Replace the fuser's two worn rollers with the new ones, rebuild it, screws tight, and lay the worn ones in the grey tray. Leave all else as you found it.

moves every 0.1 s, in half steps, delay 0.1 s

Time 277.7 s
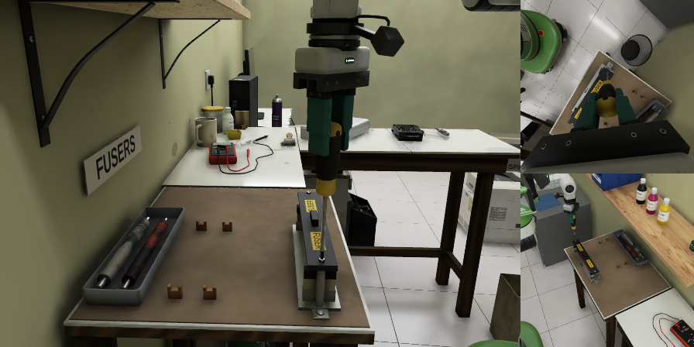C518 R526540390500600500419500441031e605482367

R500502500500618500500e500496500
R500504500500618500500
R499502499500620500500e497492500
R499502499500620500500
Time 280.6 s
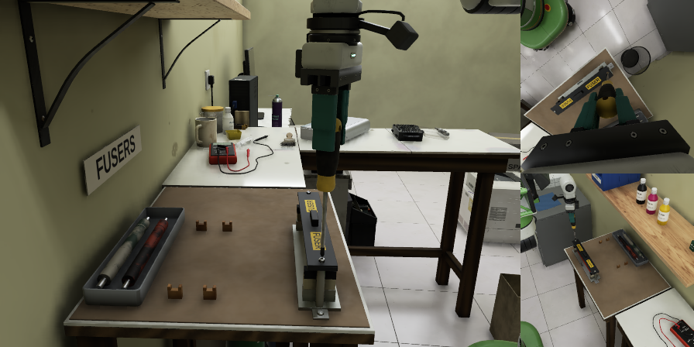C518 R526539390500600500461500408031e605480367

R499500501500382500500
R500498500500380500500e500502500
R500498500500380500500
R500498500500382500500e500498500
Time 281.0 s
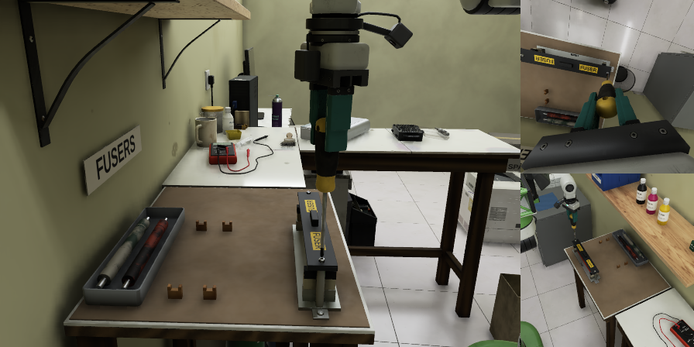C518 R526539390500600500544500410031e605481367

R497500500500382500500e497496500
R497498500500380500500
R499500499500388500500e501500499
R500506500500428500500
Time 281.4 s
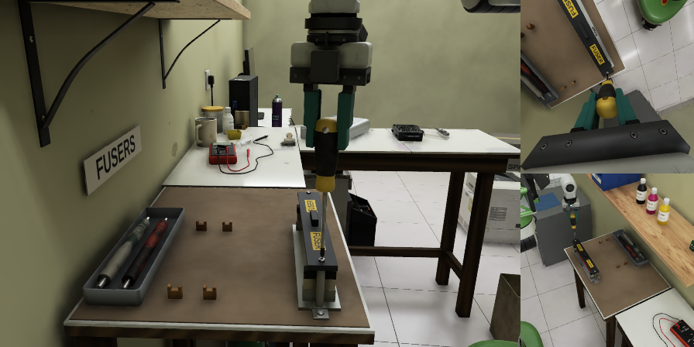C518 R526539390500600500597500475031e605481367

R500514500500480500500
R501510501500544500500
R501504501500592500500e500500500
R501504501500614500500
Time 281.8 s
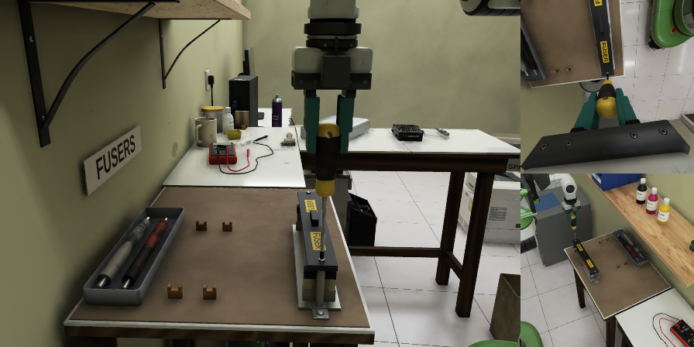C518 R525540390500600500600500493031e605482367

R503504500500618500500e503498500
R503504500500620500500
R503504500500622500500e504494499
R503504500500620500500
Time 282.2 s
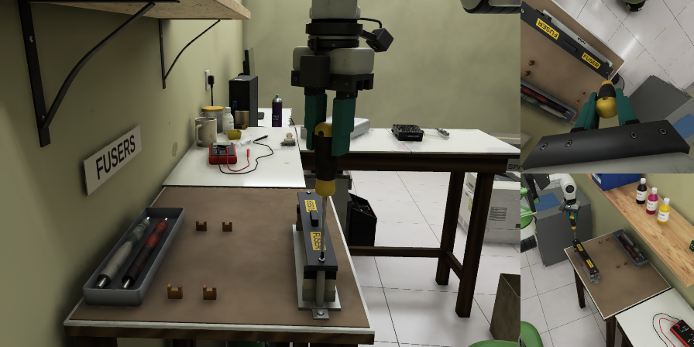C518 R526541390500600500563500422031e605481367

R501504499500620500500
R501504499500620500500e500498500
R501504499500620500500
R501504499499620501500
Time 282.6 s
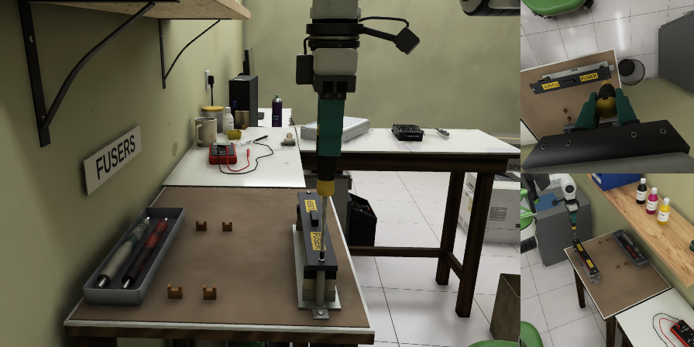C518 R526541390500600500482500402031e605481367

R501504499499620501500e503500500
R501504499500620500500
R500504500500620500500
R500504500500620500500e497496500
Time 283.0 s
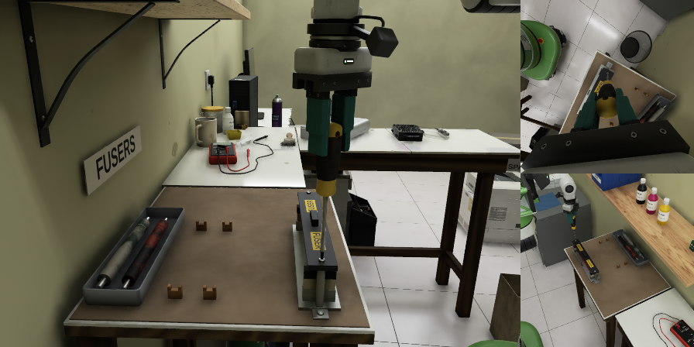C518 R526541390500600500414500450031e606480367

R499504499500620500500
R499504499500618500500
R500504500500618500500e500504500
R500504500499620501500
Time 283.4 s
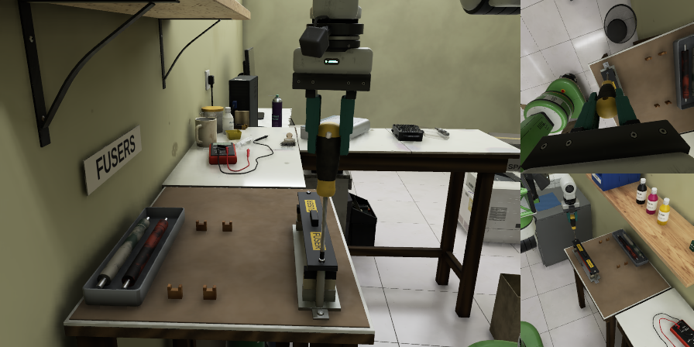C518 R526541389500600500405500532031e605480367

R500504500500620500500e501496499
R499504499500620500500
R500504500500612500500
R500504500500572500500
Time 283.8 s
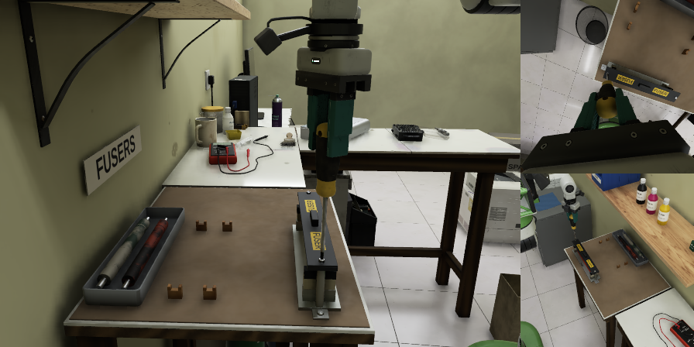C518 R526541389500600500462500593031e605480367

R500504500500528500500
hold
hold
R500496500e497490500
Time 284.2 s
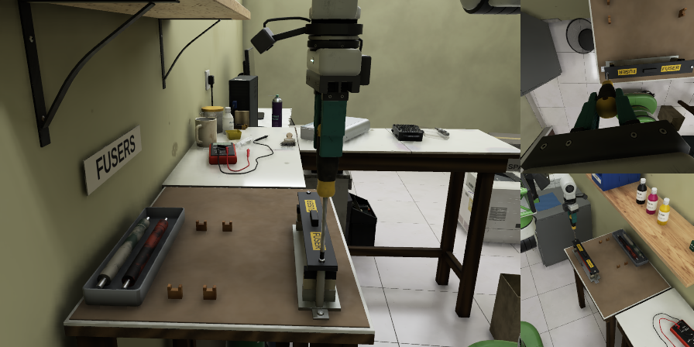C518 R526541389500600500494500600031e605480367

R500488500500492500500
R500488500500452500500
R501494501500408500500e500498500
R503498500500386500500
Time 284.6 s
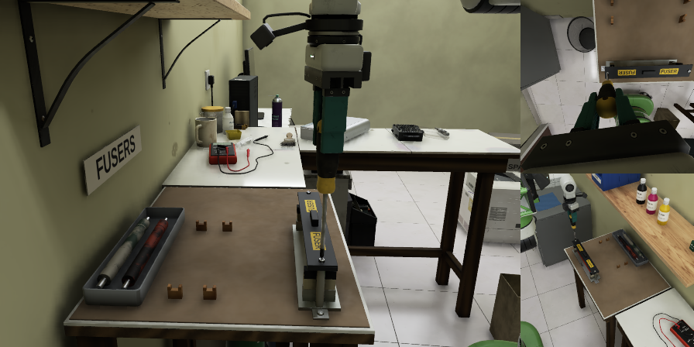C518 R526539389500600500480500598031e605479367

R503498500500382500500e501496499
R503500500500382500500
R501498501499382499500
R501498501500382500500
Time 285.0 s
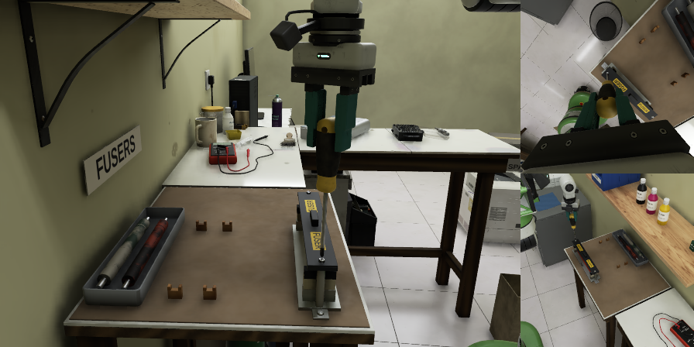C518 R526539389500600500414500551031e606479367

R501498501500382500500
R501500501500380500500
R499500501500380500500
R500498503500382500500
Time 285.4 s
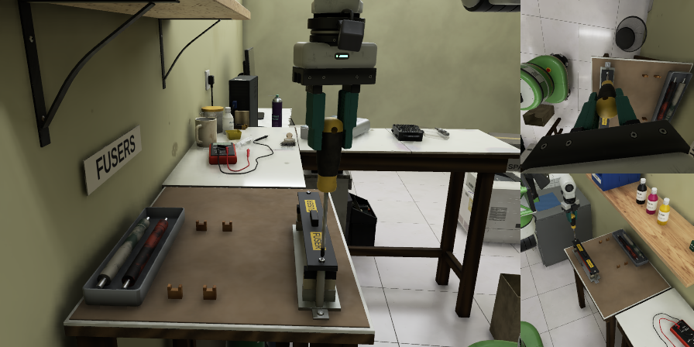C518 R526539390500600500405500469031e606481367

R501498501500382500500
R501500501500380500500
R499500501500380500500
R499498501500382500500
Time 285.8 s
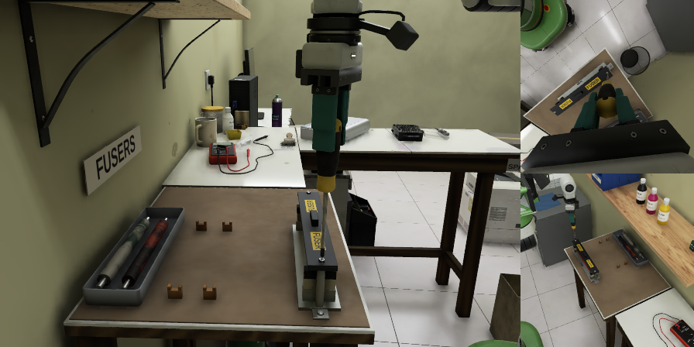C518 R526539390500600500461500408031e605484367

R499498501500382500500
R499500501500382500500
R499500501501380501500
R500498500501380501500
